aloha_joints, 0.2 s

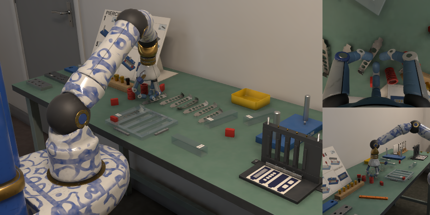R joints -10 54 33 70 -27 59 -45, 580 297 14, 3 9 -100, 1 100 9, 17, tips 0 -17 133, 15 8 133, -15 8 133. Torso joints 497. Base. Camera -448 -943 663, 61 69 -40, 74 -67 -4
[-0.179, 0.950, 0.577, 1.219, -0.467, 1.030, -0.794, 0.12, 0.000, -0.017, 0.133, 0.015, 0.008, 0.133, -0.015, 0.008, 0.133, 0.497, 0.000, 0.000, 0.000]

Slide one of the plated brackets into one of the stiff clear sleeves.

[-0.188, 0.989, 0.572, 1.180, -0.463, 1.050, -0.805, 0.12, 0.000, -0.017, 0.133, 0.015, 0.008, 0.133, -0.015, 0.008, 0.133, 0.497, 0.000, 0.000, 0.000]
